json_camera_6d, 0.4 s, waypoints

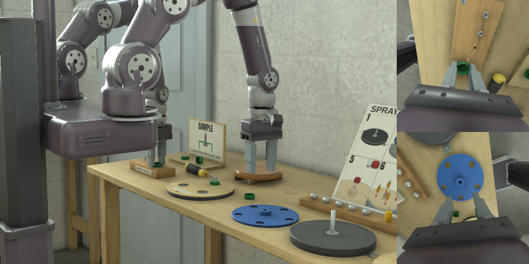R 158 89 1389, 0 99 17, -88 8 -46, 48. L -138 97 1808, -1 99 16, 80 -9 59, 29. Base. Camera 447, 1 -99 -17
{"right": {"position": [0.158, 0.089, 1.389], "rotation": [0.469, 0.148, -0.871, -0.883, 0.076, -0.462], "gripper": 0.048}, "left": {"position": [-0.138, 0.097, 1.808], "rotation": [-0.598, -0.137, 0.790, 0.801, -0.088, 0.592], "gripper": 0.029}, "base": [0.000, 0.000, 0.000]}

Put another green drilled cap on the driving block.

{"right": {"position": [0.158, 0.089, 1.389], "rotation": [0.469, 0.148, -0.871, -0.883, 0.075, -0.463], "gripper": 0.048}, "left": {"position": [-0.136, 0.097, 1.810], "rotation": [-0.597, -0.137, 0.790, 0.802, -0.087, 0.591], "gripper": 0.042}, "base": [0.000, 0.000, 0.000]}
